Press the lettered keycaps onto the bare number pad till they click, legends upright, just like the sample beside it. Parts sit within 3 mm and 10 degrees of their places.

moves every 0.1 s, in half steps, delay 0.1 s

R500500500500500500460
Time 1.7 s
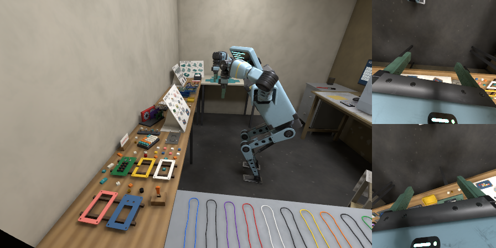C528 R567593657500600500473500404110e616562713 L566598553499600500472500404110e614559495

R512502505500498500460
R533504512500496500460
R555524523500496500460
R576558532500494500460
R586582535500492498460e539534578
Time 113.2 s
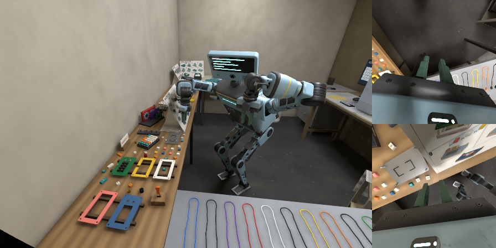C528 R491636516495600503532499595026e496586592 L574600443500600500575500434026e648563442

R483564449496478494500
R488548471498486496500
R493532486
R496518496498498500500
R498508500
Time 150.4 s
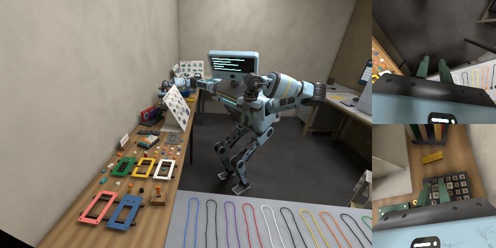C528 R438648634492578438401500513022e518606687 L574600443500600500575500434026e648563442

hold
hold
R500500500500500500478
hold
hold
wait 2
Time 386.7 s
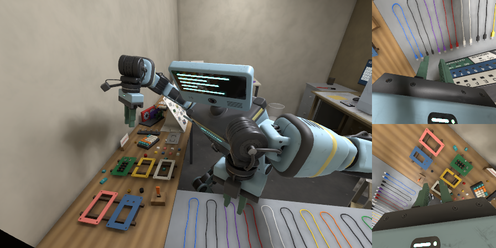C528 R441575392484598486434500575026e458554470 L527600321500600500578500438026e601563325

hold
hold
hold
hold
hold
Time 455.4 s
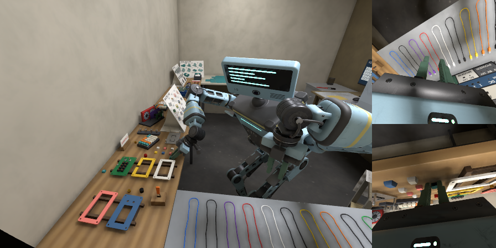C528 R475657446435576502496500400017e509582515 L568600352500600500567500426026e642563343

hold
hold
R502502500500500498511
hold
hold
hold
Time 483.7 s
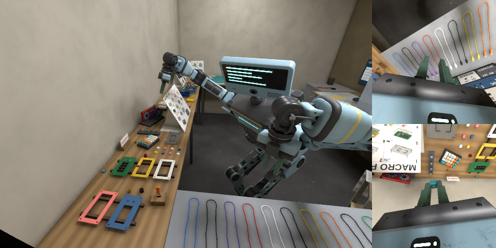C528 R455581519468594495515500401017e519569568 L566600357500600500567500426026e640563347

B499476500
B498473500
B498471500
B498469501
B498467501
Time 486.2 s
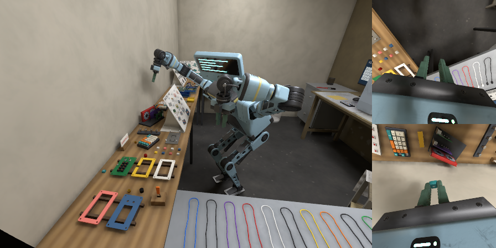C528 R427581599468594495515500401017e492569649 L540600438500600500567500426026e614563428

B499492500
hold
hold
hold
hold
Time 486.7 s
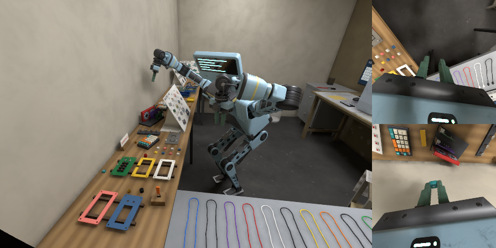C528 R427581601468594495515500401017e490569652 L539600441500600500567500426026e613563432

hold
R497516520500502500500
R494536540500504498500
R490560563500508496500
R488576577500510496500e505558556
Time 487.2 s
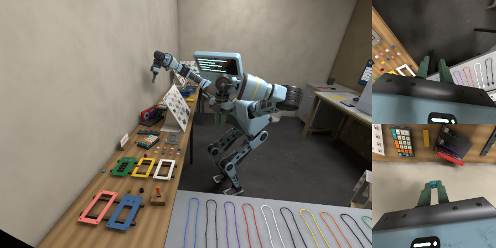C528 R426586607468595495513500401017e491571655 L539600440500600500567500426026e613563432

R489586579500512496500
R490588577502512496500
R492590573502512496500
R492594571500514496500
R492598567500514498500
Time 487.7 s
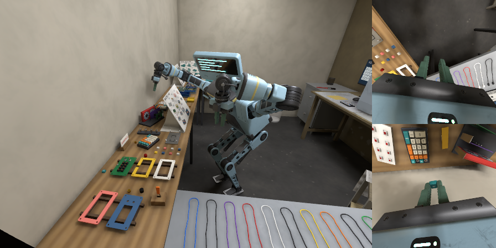C528 R423611628472596500502500400017e494586670 L539600440500600500567500426026e613564432

R491600561500514498500
R493604550500516498500
R494604542500518498500e519530523
R498590526500514498500e511518513
R499568510500510500500
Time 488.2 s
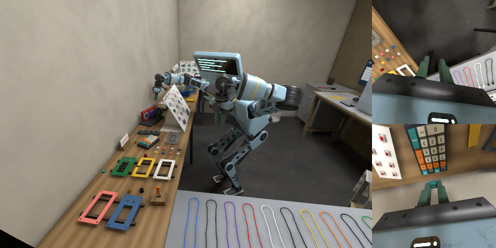C528 R420639643474597504486500401017e500598679 L539600441500600500567500426026e613564432

R500546502500506500500
R500528502
R500514500
R500506500
R500502500
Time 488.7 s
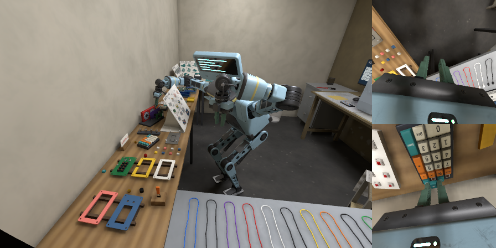C528 R420648644474597504483500402017e501600680 L539600441500600500567500426026e613563432

hold
hold
R500504498
R500506498
R500506498
R500506500
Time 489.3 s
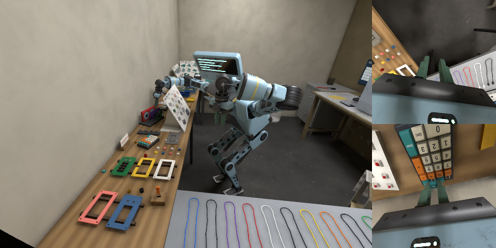C528 R420649643474597504483500402017e501601680 L539600441500600500567500426026e613563432

hold
hold
hold
R500500500500502500510
R500500500500502500505
hold
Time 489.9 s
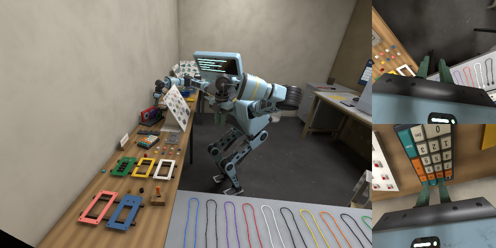C528 R420650643475597505482500402027e501601680 L539600441500600500567500426026e613563432

hold
R498498500
R492492502
R490490503
R494494502
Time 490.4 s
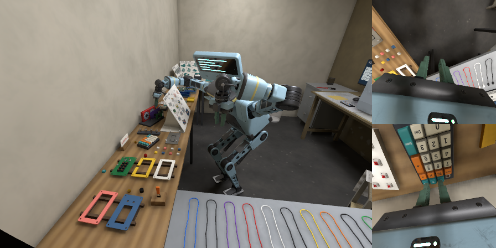C528 R419649644474597505482500402022e500601680 L539600441500600500567500426026e613563432

hold
hold
R500500500500500502478
hold
hold
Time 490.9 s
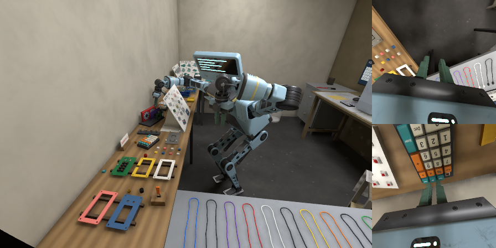C528 R419649644474596505482500402005e500600680 L539600441500600500567500426026e613563432

hold
R500502500
R500512500
R500522500
R500520500
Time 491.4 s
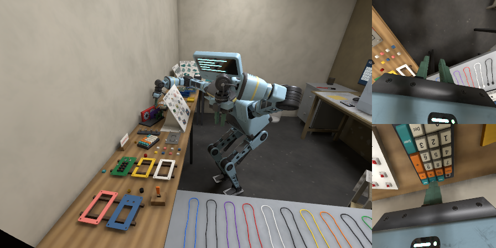C528 R419650644474596505482500402000e500601680 L539600441500600500567500426026e613563432

R500516502
R500506502
R500494502
R500492500
hold
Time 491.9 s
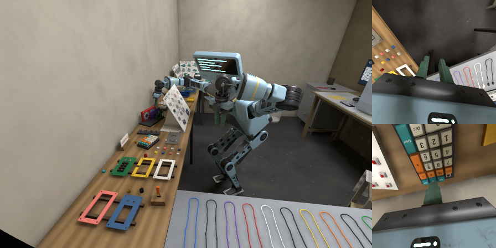C528 R418650644474596505482500402000e500601680 L539600441501600500567500426026e613563432

hold
hold
R500474500500500500526
R502442498
R505408488
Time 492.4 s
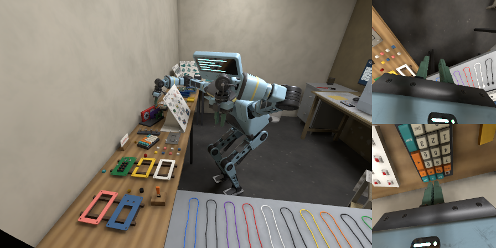C528 R419647644474596505482500402004e500600680 L539600441501600500567500426026e613563432

R509386475500500502500e491462484
R512382459502500504500e487454477
R515388445502500504500
R518398431502500506500
R521408419500502506500
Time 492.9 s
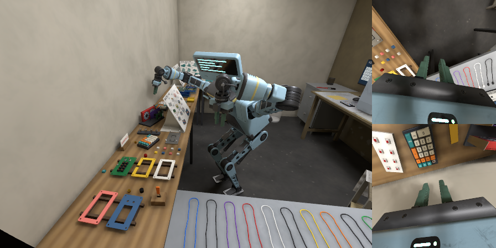C528 R422615633471595505482500402026e497591675 L539600441501600500567500426026e613564432

R523418407500502506500
R522426399502500508500
R522434395502500508500e478448437
R522440393500502508500
R522446389500502508500
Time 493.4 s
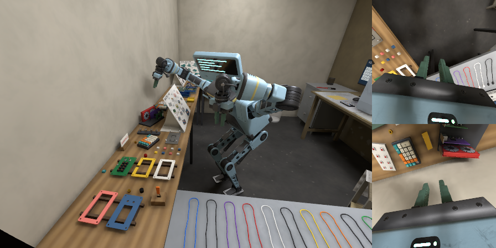C528 R428596609465593507481500402026e491578660 L539600441501600500567500426026e613564432

R521452385502502508500
R521456383503502510500
R521460383501500510500
R521464381500500508500e500460400
R523468378500502508500e508462393
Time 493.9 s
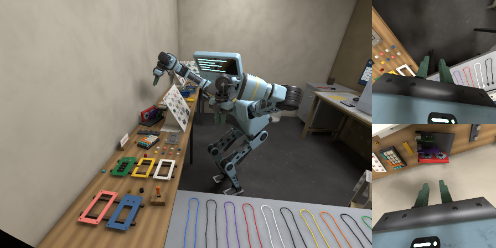C528 R435581574457590509480500402026e486566636 L539600441501600500567500426026e613563432

R523472378503502510500e514470389
R521478383503502510500
R518484399501502510500
R515490419500500508500
R511496447
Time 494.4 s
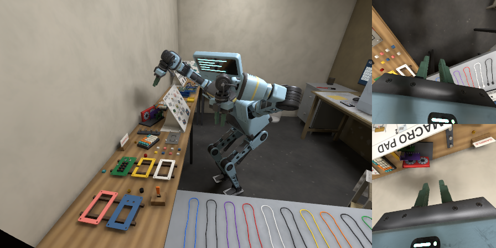C528 R441575543450586512477500403026e490559606 L539600440501600500567500426026e613563432

R506498470500500502500
R501500486500500502500
hold
hold
hold
B501501500
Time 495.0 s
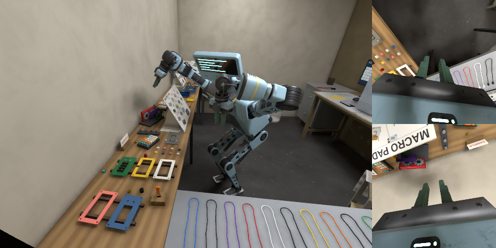C528 R442575537449585512477500403026e493559598 L539600441500600500567500426026e613563432

B503504501
B507507502
B511511504
B515515505
B518519505
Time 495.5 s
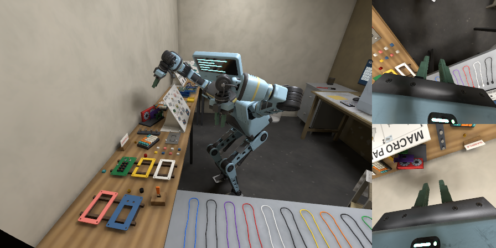C528 R441575532448585512478500402026e491559593 L538600437500600500567500426026e612563428

B521522506
B523525508
B526527509
B529530509
B531532509
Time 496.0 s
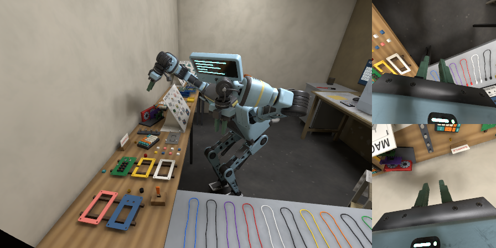C528 R436575512448585510481500402026e484559574 L536600419500600500569500428026e610564412

B533534510
B534536511
B535537511
B536537511
B536538512
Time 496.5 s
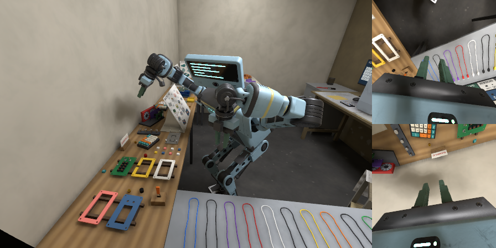C528 R429575480448585508485500401026e475559545 L532600391500600500572500431026e606564388

R500500500 B536538512
B536538511
B536537511
B534536511
B533535511
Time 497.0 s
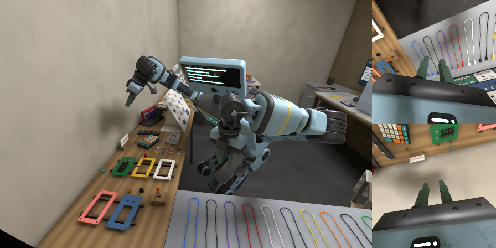C528 R423575445448585506489500401026e465559512 L530600361500600500575500434026e604564361

B531533510
B529530509
B527527508
B524525507
B521522507
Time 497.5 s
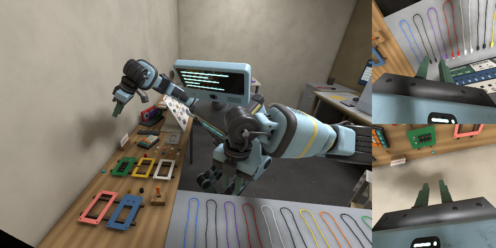C528 R418575416447585504493500400026e459559484 L529600335500600500578500437026e603564338

B518519506
B515515505
B511511503
B507508502
B504504501
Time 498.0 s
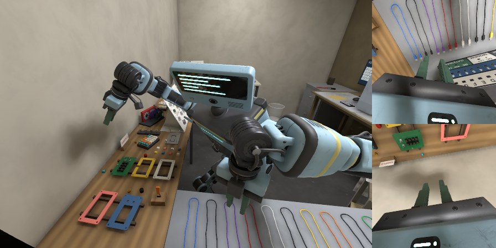C528 R417575399447585503495500400026e456559468 L529600321500600500579500439026e603564326

hold
hold
hold
hold
hold
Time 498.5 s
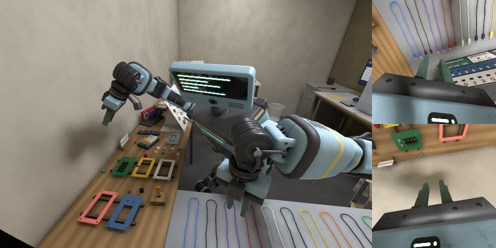C528 R416575398447585503495500400026e455559467 L529600320500600500579500439026e603564324

hold
hold
R488514509500500498500
R475536517500498496500
R459568526500496492500
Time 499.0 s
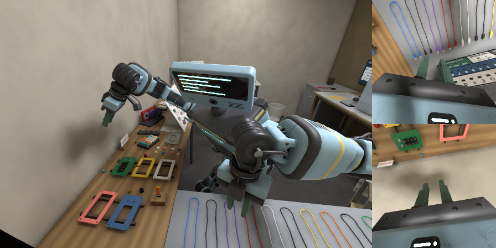C528 R415577399448585503495500400026e455559468 L529600320500600500579500439026e603563324

R454596533500496492500
R454608535500496492500
R456610533500496492500
R456612533499496490500
R458612532499496490500
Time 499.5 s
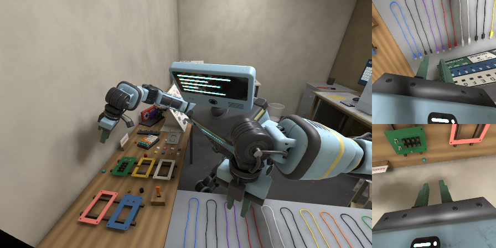C528 R402604408455589500499500400026e442572480 L529600320500600500579500439026e603564324

R458610530500496492500
R460610530500496492500
R460612530502498492500
R462610528502498494500e487548525
R467594522500496496500
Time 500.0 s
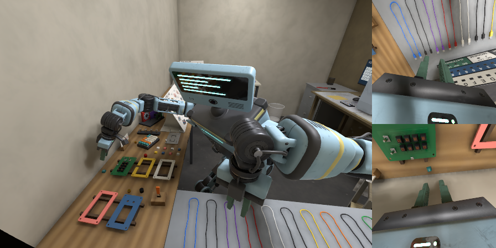C528 R391635416462592500502500400026e435588490 L529600320500600500579500439026e603564324

R477572515500498496500
R485550511
R490532507
R496516502
R498506500
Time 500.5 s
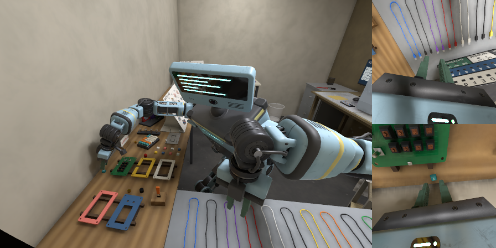C528 R385651420464593499503500400026e433597492 L529600320500600500579500439026e603564324

hold
hold
hold
R496518498499500486500
R492536498499500476500
R492540500501500484500
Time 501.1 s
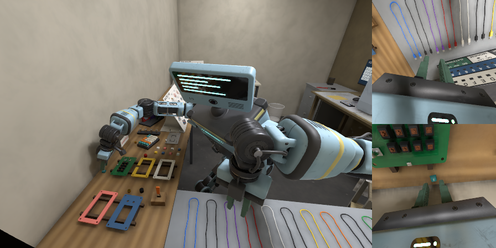C528 R385653419468595499503500400026e433598491 L529600320500600500579500439026e603564324

R494530500
R498516500
R498506500
R498504500
hold
